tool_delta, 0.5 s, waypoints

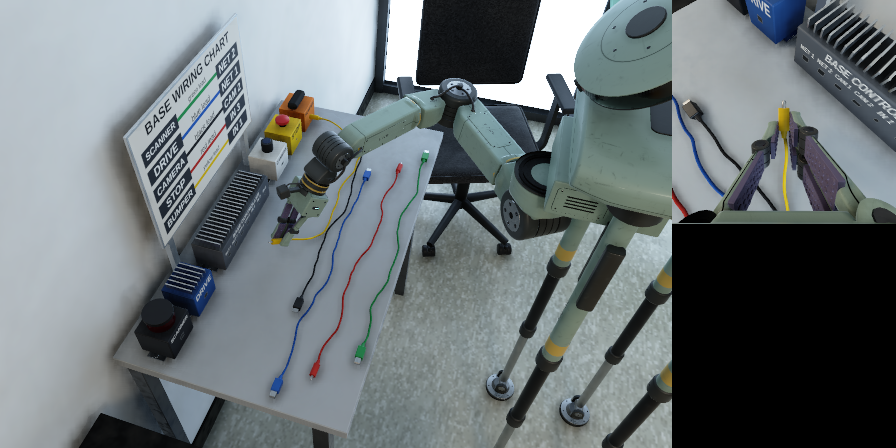R -124 1034 896, -47 84 -27, -49 0 87, 13. Base. Camera 1093, 0 74 67, 100 0 0

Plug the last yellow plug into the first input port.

R469553482462500558487 B500500500
